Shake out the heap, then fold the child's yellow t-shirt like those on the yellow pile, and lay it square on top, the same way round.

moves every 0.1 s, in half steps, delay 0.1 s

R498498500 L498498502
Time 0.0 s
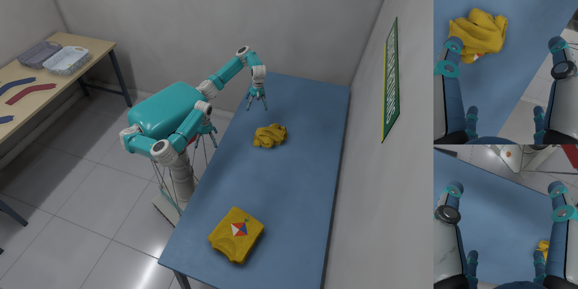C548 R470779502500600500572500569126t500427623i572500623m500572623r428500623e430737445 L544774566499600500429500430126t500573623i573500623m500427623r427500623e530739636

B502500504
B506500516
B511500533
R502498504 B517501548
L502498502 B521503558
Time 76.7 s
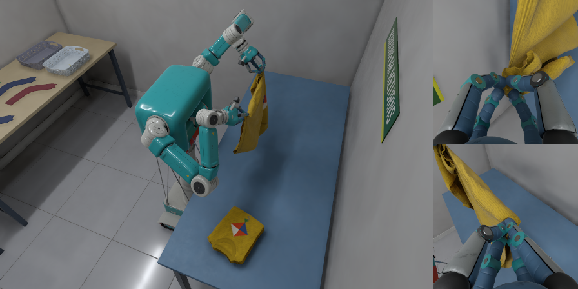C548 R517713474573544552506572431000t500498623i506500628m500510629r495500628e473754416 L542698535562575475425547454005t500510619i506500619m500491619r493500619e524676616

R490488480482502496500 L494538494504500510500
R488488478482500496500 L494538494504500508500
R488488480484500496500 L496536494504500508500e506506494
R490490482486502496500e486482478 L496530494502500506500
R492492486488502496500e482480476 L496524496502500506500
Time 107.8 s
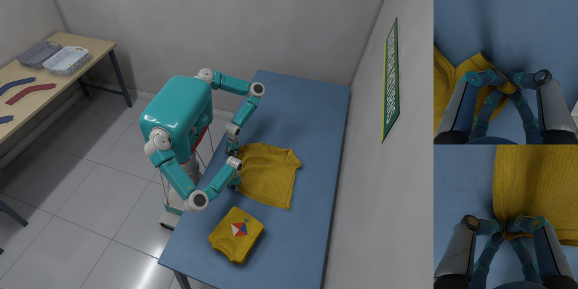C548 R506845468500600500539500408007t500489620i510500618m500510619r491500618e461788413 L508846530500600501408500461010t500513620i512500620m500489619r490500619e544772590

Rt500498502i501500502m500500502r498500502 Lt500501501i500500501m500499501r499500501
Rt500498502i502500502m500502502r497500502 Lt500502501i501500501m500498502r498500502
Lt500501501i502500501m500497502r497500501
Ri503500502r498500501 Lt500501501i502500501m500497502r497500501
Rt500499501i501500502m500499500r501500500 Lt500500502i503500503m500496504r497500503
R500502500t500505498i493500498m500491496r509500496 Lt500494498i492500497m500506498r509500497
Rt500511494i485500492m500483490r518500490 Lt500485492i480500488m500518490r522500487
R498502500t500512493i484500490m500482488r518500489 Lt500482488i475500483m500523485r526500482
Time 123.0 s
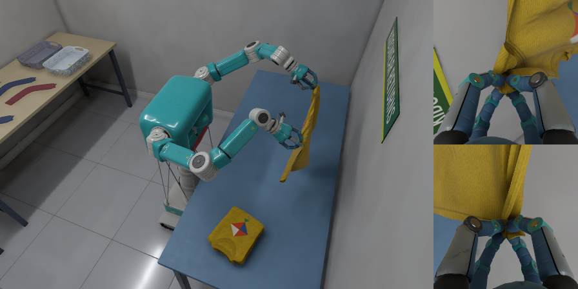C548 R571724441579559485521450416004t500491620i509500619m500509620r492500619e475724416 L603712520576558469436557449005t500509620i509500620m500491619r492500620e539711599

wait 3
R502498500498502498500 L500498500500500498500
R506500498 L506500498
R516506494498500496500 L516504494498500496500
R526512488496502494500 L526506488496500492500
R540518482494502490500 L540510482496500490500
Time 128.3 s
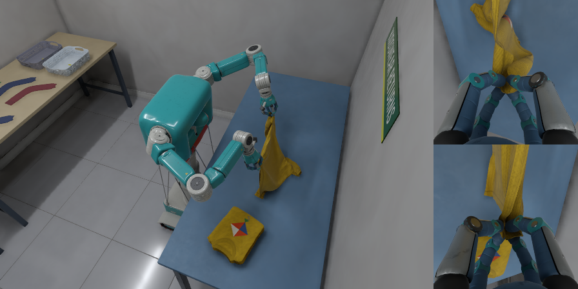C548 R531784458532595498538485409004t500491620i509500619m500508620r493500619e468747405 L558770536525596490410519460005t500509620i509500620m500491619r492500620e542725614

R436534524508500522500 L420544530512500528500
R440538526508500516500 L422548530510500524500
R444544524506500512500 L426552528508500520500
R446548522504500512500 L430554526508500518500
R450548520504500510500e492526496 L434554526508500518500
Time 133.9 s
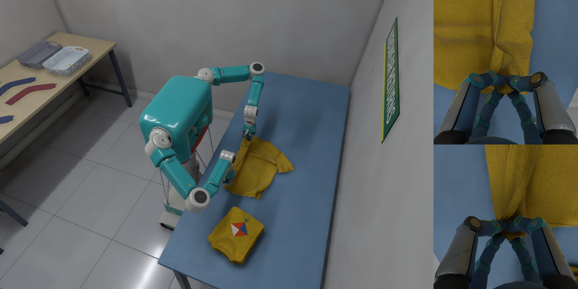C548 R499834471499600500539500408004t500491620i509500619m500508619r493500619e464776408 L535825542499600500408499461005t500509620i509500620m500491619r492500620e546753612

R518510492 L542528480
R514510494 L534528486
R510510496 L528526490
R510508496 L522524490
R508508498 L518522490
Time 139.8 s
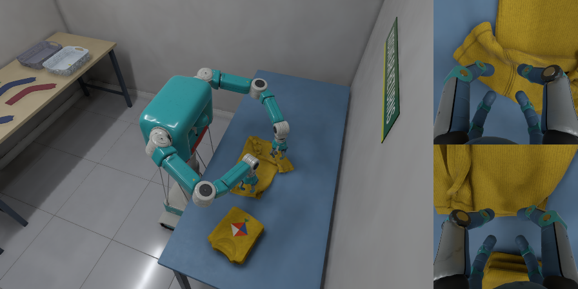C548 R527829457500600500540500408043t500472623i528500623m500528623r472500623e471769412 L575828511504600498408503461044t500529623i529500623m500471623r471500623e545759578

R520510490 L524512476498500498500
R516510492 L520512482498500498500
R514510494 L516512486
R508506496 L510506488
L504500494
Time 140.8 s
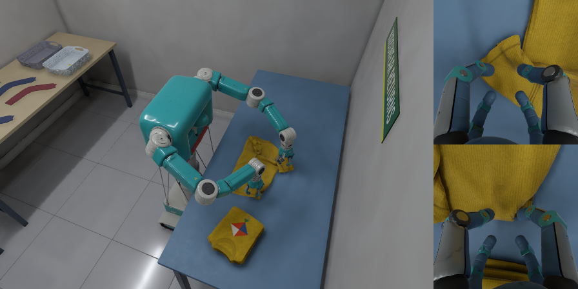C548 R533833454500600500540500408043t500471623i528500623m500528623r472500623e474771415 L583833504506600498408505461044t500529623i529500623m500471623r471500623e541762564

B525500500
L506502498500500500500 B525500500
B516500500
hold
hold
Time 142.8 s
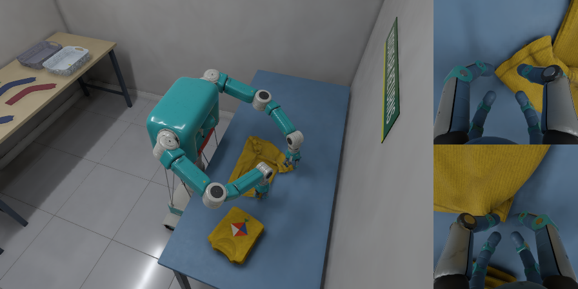C548 R542836450500600500563500422011t500486620i511500619m500511619r488500619e482772411 L592837501506600498408505461044t500529623i529500623m500471623r471500623e549765559

R496510496500466500500t500495503i509500504m500509504r492500504 L500512502
R496510496500468500500m500509504 L500512502
R496510498500470500500r491500504 L500512502
R496510498500472500500 L498510500
R496508500500474500500 L498508500500498500500
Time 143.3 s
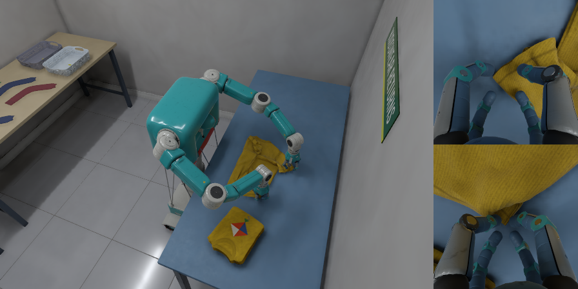C548 R541840449500600500583500445022t500482623i517500623m500518623r483500622e482773411 L593841501505600498408504461044t500529623i529500623m500471623r471500623e548767558

R498506500500478500500 L498506500
R498504500498482500500 L500504502
R496504500500484500500 L500504502
R498502500500488500500 L498502500
R498500498500494500500
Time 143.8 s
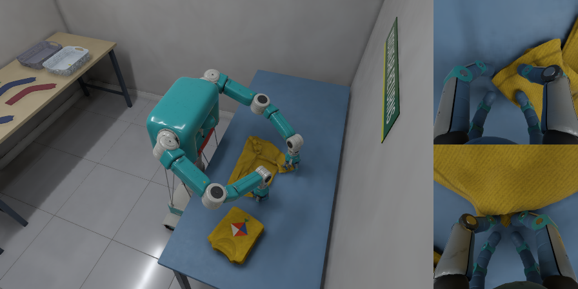C548 R541842449500600500592500461023t500482623i518500623m500518623r482500623e482773411 L593843501505600498408504460044t500529623i529500623m500471623r471500623e547768557

R498498500 L498498500
hold
hold
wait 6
R498500500 L500500500
R498502500 L500502500
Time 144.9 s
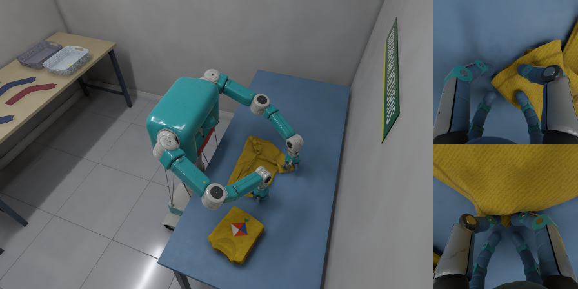C548 R541843449500600500593500462023t500482623i518500623m500518623r482500623e482773411 L593843501505600498408504461044t500529623i529500623m500471623r471500623e547768556

R498504502 L498502500500500502500
R498504502t500501500m500499500 L498502502t500499500i499500500m500501500r501500500
R498502500t500506497i492500496m500491496r508500496 L498502502t500489497i485500495m500515495r516500495
R500504500t500511495i484500492m500483492r516500492 L498504500t500480491i473500487m500528487r528500486
Rt500513494i481500490m500481490r519500490 L498504500t500477488i468500482m500532482r532500481
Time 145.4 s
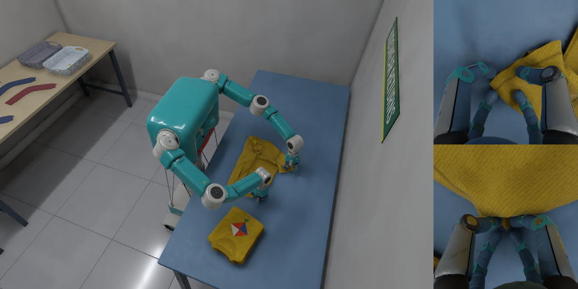C548 R541844449500600500593500462014t500486621i514500621m500514621r486500621e482774411 L593845501504600498408503461030t500522622i521500621m500479621r480500621e546769555

Rt500508496i488500494m500488493r512500494 L498502500t500488495i484500492m500517492r516500492
R498498500t500504498i493500497m500495497r505500498 L500502502t500500502i499500502m500502501r502500502
R498500500t500502499i497500499m500499500r501500500 L500504500t500505505i502500504m500498503r498500504
R498502500t500500501i500500501m500502502r498500502 L498504500i504500504m500496503r496500504
R498502500t500498502i502500502m500504503r496500503 L498502500t500504503i505500503m500496503r495500503
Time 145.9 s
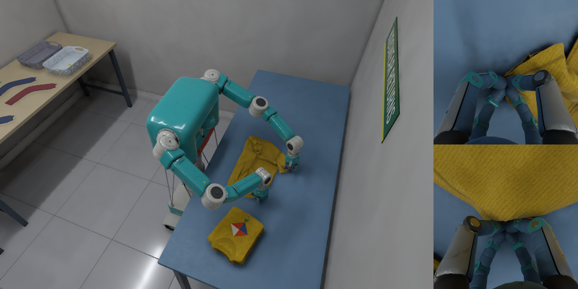C548 R541844449500600500593500462002t500490620i508500619m500506618r493500618e482774411 L593846501504600498408503460006t500510618i508500617m500491618r492500617e544770553

Ri503500502m500504502r496500502 L498504502t500505504i505500503m500496503r495500503
R498504500t500497502m500503502r497500502 Li504500503m500496503r495500503
Ri503500502m500503502r497500502 Lt500506504i504500502r495500503
L498504500m500497501
Rt500496502i503500502m500502501r498500501 Lt500507504i503500501m500496501r494500503
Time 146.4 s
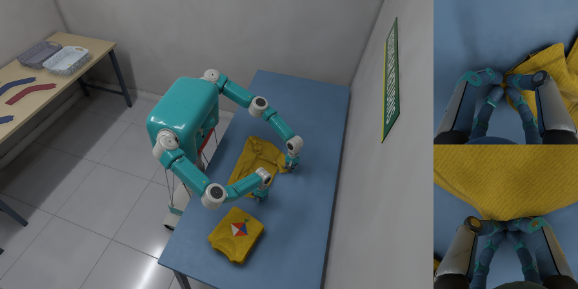C548 R541844449500600500593500462008t500490620i510500620m500511622r488500621e482774412 L593846501505600498408503460012t500511619i514500621m500486621r489500620e544770553

Rt500495503i504500502m500503501r498500501 Lt500510503i505500501m500494501r491500503
Ri505500503m500504501r497500501 L498504502t500511503i507500501m500493501r489500503
R498504500t500494503 Lt500511504m500495501r489500503
Rt500493503i506500503m500503501r498500501 L496504502t500511504r488500503
R498504500t500495502i504500502m500501500 Lt500507503i500500501m500499500r494500502
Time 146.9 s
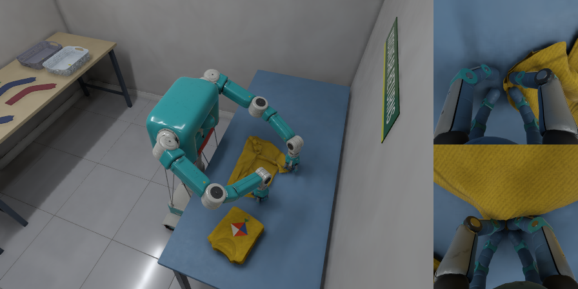C548 R541844449500600500593500462012t500489621i511500621m500515623r485500623e482774411 L593846501505600498408503460025t500516620i522500623m500479623r483500621e544770553

Rt500502499i495500497m500492496r508500496 L496504502t500497499i488500495m500512495r508500497
R498504500t500509496i486500493m500483491r517500491 Lt500488495i476500488m500524488r520500490
R498502500t500514492i479500486m500476485r523500485 Lt500481489i468500478m500532478r529500480
R498500500t500516490i476500482m500477483r523500483 Lt500482488i474500480m500526480r526500480
R498502500t500519487i473500478m500476480r524500480 Lt500484489i477500482m500526479r526500479
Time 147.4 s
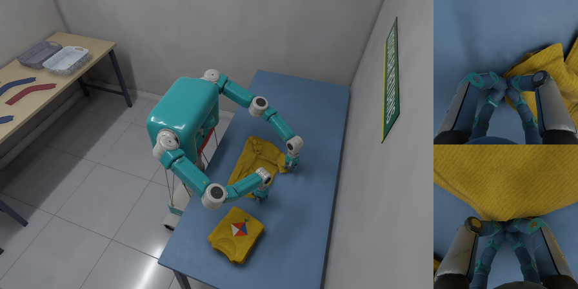C548 R541844449500600500593500462000t500492620i508500620m500506618r495500618e482774412 L593846501504600498408503461005t500509617i506500616m500491618r492500617e544770554

Rt500518488r523500481 L498500500t500484490i478500483m500526480r525500481
R498502500t500517488i474500480m500477482r522500482 L500502500t500485490m500525481
Ri475500480 Lt500485490i479500483m500525481r525500481
R498504500t500516489i475500481m500478483r521500483 Lt500486491i480500485m500523483r523500483
Rt500519486i472500476m500474478r525500479 Lt500484489i478500482m500526480r526500480
Rt500521483i469500472m500472474r527500475 L498504500t500482487i475500479m500528476r528500476
Rt500522483i469500471m500471473r528500474 L498502500t500481486i474500478m500529475r529500475
hold
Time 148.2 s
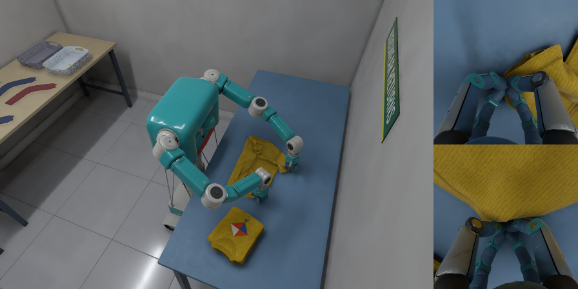C548 R541845449500600500593500462000t500492619i508500619m500506618r495500618e482774412 L593846501505600498408503461004t500509618i506500617m500491618r492500618e544770553

hold
hold
L498504500
hold
L498502500
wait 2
R502500498 L498498500500500498500
R504496498 L498492502
R508490496i468500471 L500486506500500498500
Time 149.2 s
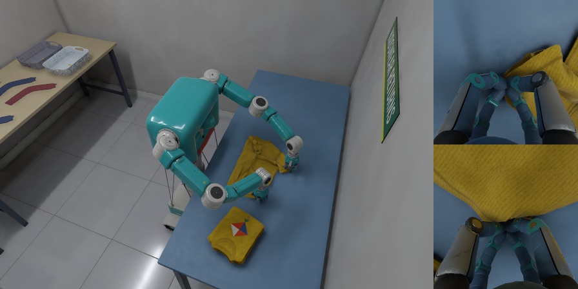C548 R541844449500600500593500462000t500493619i508500619m500506618r495500618e482774412 L593846501505600498408504461004t500508618i506500617m500491618r492500618e545770554

R512484496 L502480508498500496500i474500477
R516482494500498498500 L502478510498500496500
R520482492 L504478514498500496500
R524484490 L508480518
R526486490498500500500 L510482522500500498500
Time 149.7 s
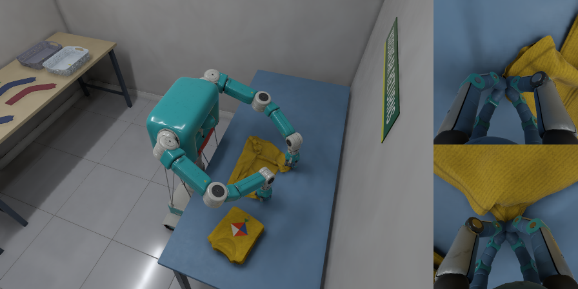C548 R545841447500600500593500463000t500493619i508500620m500506618r495500618e483773413 L594842503508600497408506461004t500508618i506500617m500491618r492500618e549767561

R528488490 L510486526500500498500
R528490490 L510488526
R524492492 L510492526
R518494494 L510494522
R514496496 L508496516
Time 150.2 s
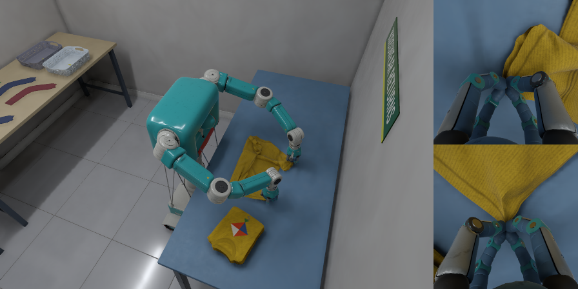C548 R553839444500600500593500463000t500493619i508500620m500506618r495500618e487771417 L597839510509600497408507461004t500508618i506500617m500491618r492500618e552765568

R510496496 L506496514498500498500
R506496498
hold
hold
R498498500
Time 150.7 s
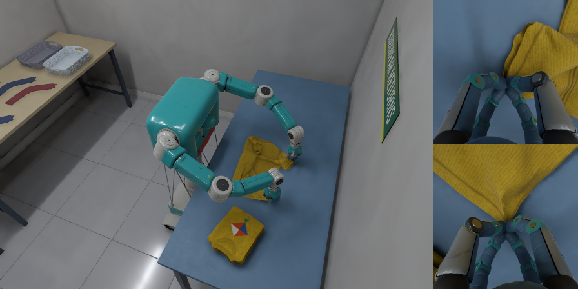C548 R555839443500600500593500463000t500493619i508500620m500506618r495500618e489771419 L599839512510599496408508461004t500508618i506500617m500491618r492500618e553765571

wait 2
R496496500 L496492502
R496494502 L492484502
R496492502 L490480504502500502500
R496490502 L486478504
R494490502 L484476506
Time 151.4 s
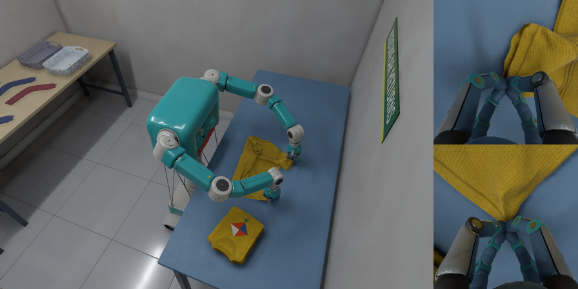C548 R555839444500600500593500463000t500493619i508500620m500506618r495500618e489771418 L598837512510599496408507461004t500508618i506500617m500491618r492500618e554763573

R494490502 L484474506500500502500
R492490502 L480472506
R490490504 L474470508502500502500
R488490504 L468470510502500502500
R486490506 L464470512502500504500
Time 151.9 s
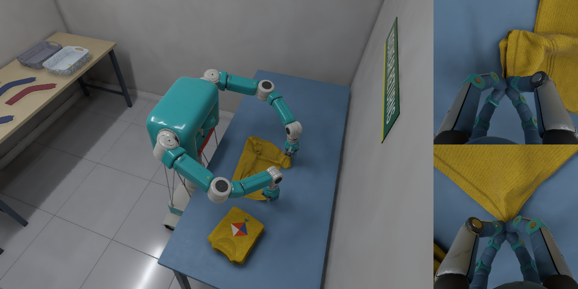C548 R553837444500600500593500463000t500493619i508500620m500506618r495500618e487770416 L592830514508600497408506461004t500508618i506500617m500491618r492500618e556758579

R482490506 L458472514
R480490506502502500500 L450474514500500504500
R476490508 L442474518
R474490512 L436476518502500504500
R472494512 L430484520
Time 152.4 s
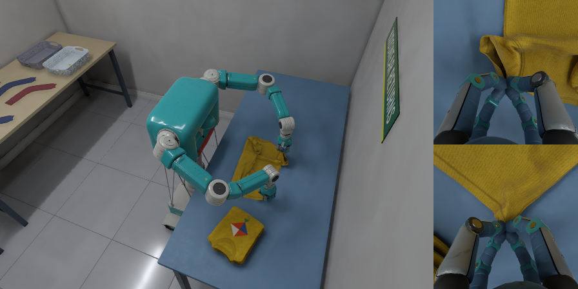C548 R548835446500600500593500462000t500493619i508500620m500506618r495500618e485769413 L581824517505600498408504461004t500508618i506500617m500491618r492500618e557754586

R472498510e490496486 L430494520502500504500
R470502510 L430506522502500506500
R472504512 L432516520
R472508510 L436522518502500504500
R476508508 L440526516502498504500
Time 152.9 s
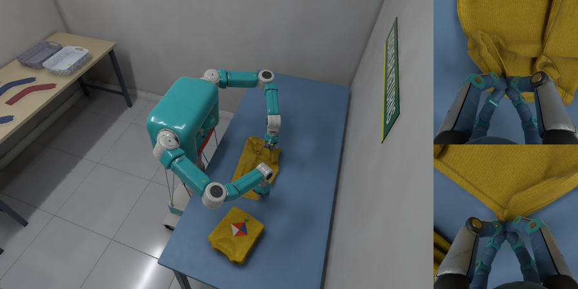C548 R541835449500600500593500462000t500493619i508500620m500506618r495500618e482769409 L562824522502600499408501461004t500508618i506500617m500491618r492500618e557754593

R480510508 L450524512
R482510508 L458522510500500502500
R484508506 L464520510
R486506504 L470520508
R488506504 L474518506
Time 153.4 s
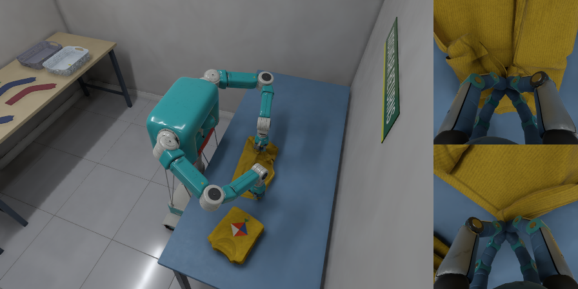C548 R536838450500600500593500462000t500493619i508500620m500506618r495500618e479772408 L549831525500600500408500461004t500508618i506500617m500491618r492500618e556758595

R490506502 L478516506
R492504502 L482514504
R494504502 L486512502
R494504502 L488510502
R494502502 L490508504
